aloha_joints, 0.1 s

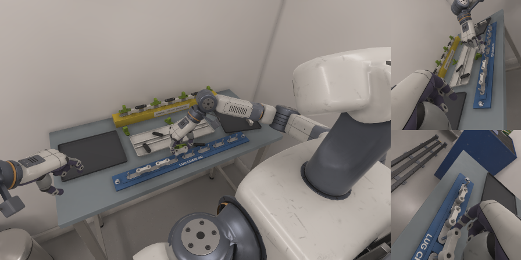R joints 65 23 -68 95 84 -69 -26, 501 35 71, 0 -1 -100, 1 100 -1, 36, tips 15 12 125, 15 80 125, 7 45 63, -10 43 56, -22 42 51. L joints 80 99 -76 105 137 -65 -63, 420 411 201, 13 -22 -97, -49 84 -26, 34, tips 15 -13 124, 15 -80 125, 7 -43 74, -10 -40 66, -22 -39 60. Torso joints 682. Base. Camera -21 321 712, 62 -41 -67, -49 -87 8
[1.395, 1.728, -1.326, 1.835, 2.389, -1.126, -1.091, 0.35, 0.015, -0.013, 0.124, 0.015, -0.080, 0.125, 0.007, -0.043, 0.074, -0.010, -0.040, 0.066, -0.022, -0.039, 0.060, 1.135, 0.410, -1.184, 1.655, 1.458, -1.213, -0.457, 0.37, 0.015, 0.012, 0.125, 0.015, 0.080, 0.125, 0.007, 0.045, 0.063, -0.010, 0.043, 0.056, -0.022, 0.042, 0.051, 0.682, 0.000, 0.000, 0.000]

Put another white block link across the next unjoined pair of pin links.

[1.395, 1.728, -1.327, 1.836, 2.391, -1.126, -1.092, 0.36, 0.014, -0.012, 0.124, 0.015, -0.081, 0.125, 0.007, -0.043, 0.074, -0.010, -0.040, 0.066, -0.022, -0.039, 0.060, 1.126, 0.404, -1.188, 1.651, 1.446, -1.202, -0.455, 0.21, 0.016, 0.021, 0.124, 0.016, 0.072, 0.125, 0.007, 0.045, 0.063, -0.010, 0.043, 0.056, -0.022, 0.042, 0.051, 0.682, 0.000, 0.000, 0.000]
